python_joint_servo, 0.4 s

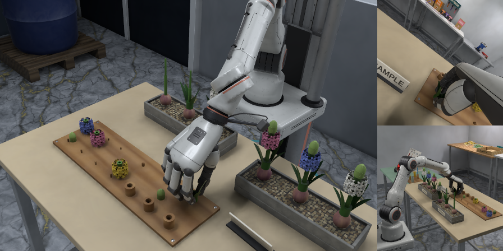R joints -28 26 86 -36 42 30, 709 306 47, 0 -1 -100, 100 6 0, 14, tips 22 49 176, 29 85 178, 5 84 178, -18 81 172, -39 83 155. Torso joints 339. Base. Camera 1207 818 764, -55 -60 -58, -75 66 3
arm.servo_j([-0.492, 0.457, 1.506, -0.636, 0.727, 0.528])
arm.gripper.move(0.014)
arm.move_thumb(0.022, 0.049, 0.176)
arm.move_index(0.029, 0.085, 0.178)
arm.move_middle(0.005, 0.084, 0.178)
arm.move_ring(-0.018, 0.081, 0.172)
arm.move_little(-0.039, 0.083, 0.155)
torso.move(0.339)
base.move(0.000, 0.000, 0.000)

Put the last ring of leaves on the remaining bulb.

arm.servo_j([-0.464, 0.354, 1.477, -0.591, 0.870, 0.375])
arm.gripper.move(0.000)
arm.move_thumb(0.023, 0.057, 0.174)
arm.move_index(0.029, 0.081, 0.177)
arm.move_middle(0.006, 0.082, 0.177)
arm.move_ring(-0.018, 0.080, 0.172)
